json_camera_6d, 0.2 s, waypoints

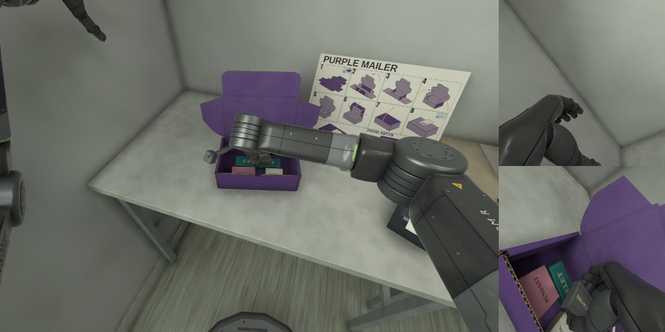R 23 -30 659, 36 53 77, -30 -71 64, 49, tips 17 16 124, 20 81 125, 4 80 125, -12 72 121, -27 76 109. L -298 -316 436, 9 4 99, -11 99 -3, 84, tips 15 3 125, 21 -96 125, 4 -96 125, -13 -96 122, -27 -95 107. Base. Head 3 44. Camera 544, 0 -67 -75
{"right": {"position": [0.023, -0.030, 0.659], "rotation": [-0.883, 0.460, 0.096, -0.301, -0.710, 0.637], "gripper": 0.049, "thumb": [0.017, 0.016, 0.124], "index": [0.020, 0.081, 0.125], "middle": [0.004, 0.080, 0.125], "ring": [-0.012, 0.072, 0.121], "little": [-0.027, 0.076, 0.109]}, "left": {"position": [-0.298, -0.316, 0.436], "rotation": [0.990, 0.102, -0.098, -0.106, 0.994, -0.030], "gripper": 0.084, "thumb": [0.015, 0.003, 0.125], "index": [0.021, -0.096, 0.125], "middle": [0.004, -0.096, 0.125], "ring": [-0.013, -0.096, 0.122], "little": [-0.027, -0.095, 0.107]}, "base": [0.000, 0.000, 0.000], "head": [0.052, 0.768]}

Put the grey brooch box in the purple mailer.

{"right": {"position": [0.023, -0.016, 0.675], "rotation": [-0.883, 0.459, 0.096, -0.300, -0.710, 0.637], "gripper": 0.034, "thumb": [0.017, 0.036, 0.121], "index": [0.020, 0.070, 0.124], "middle": [0.005, 0.070, 0.123], "ring": [-0.012, 0.072, 0.121], "little": [-0.027, 0.076, 0.109]}, "left": {"position": [-0.298, -0.315, 0.436], "rotation": [0.990, 0.103, -0.096, -0.107, 0.994, -0.029], "gripper": 0.084, "thumb": [0.015, 0.004, 0.124], "index": [0.021, -0.096, 0.125], "middle": [0.004, -0.096, 0.125], "ring": [-0.013, -0.097, 0.122], "little": [-0.027, -0.097, 0.106]}, "base": [0.000, 0.000, 0.000], "head": [0.053, 0.768]}
